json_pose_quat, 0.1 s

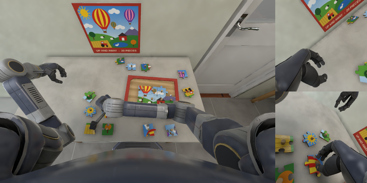R 296 184 37, 0 0 -100, 64 77 0, 13, tips 15 33 124, 24 60 126, 6 61 125, -10 40 66, -21 39 60. L 444 427 136, 0 0 -100, -100 0 0, 26, tips 15 -26 124, 24 -68 125, 6 -67 125, -10 -40 66, -21 -40 59. Base. Head 0 62. Camera 97 2 635, 47 0 -88, 0 -100 0
{"right": {"position": [0.296, 0.184, 0.037], "rotation": [0.002, -0.342, -0.940, -0.001], "gripper": 0.013, "thumb": [0.015, 0.033, 0.124], "index": [0.024, 0.060, 0.126], "middle": [0.006, 0.061, 0.125], "ring": [-0.010, 0.040, 0.066], "little": [-0.021, 0.039, 0.060]}, "left": {"position": [0.444, 0.427, 0.136], "rotation": [0.002, 0.706, -0.708, 0.000], "gripper": 0.026, "thumb": [0.015, -0.026, 0.124], "index": [0.024, -0.068, 0.125], "middle": [0.006, -0.067, 0.125], "ring": [-0.010, -0.040, 0.066], "little": [-0.021, -0.040, 0.059]}, "base": [0.000, 0.000, 0.000], "head": [0.001, 1.082]}

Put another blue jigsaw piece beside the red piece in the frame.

{"right": {"position": [0.296, 0.183, 0.027], "rotation": [0.002, -0.342, -0.940, -0.002], "gripper": 0.012, "thumb": [0.015, 0.034, 0.124], "index": [0.024, 0.058, 0.125], "middle": [0.006, 0.059, 0.125], "little": [-0.021, 0.039, 0.059]}, "left": {"little": [-0.021, -0.040, 0.060]}}
